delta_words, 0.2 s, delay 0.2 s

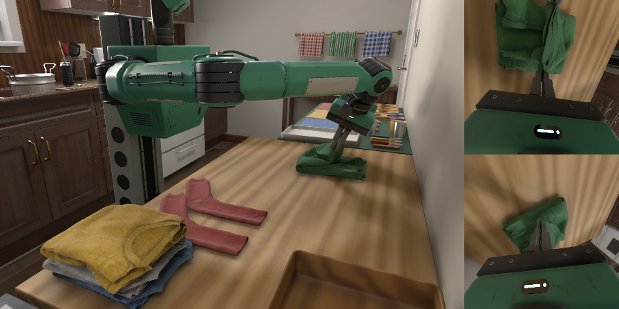R 287 259 851, -21 92 33, -84 -35 41, 3. L 343 261 975, -39 92 -4, -85 -35 40, 4. Base. Camera 352, 0 32 95, 100 1 0

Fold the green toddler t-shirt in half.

R right 18 down 12 near 9 tipleft 1 close 1 L right 18 down 11 near 8 tipleft 1 close 2 B500500500
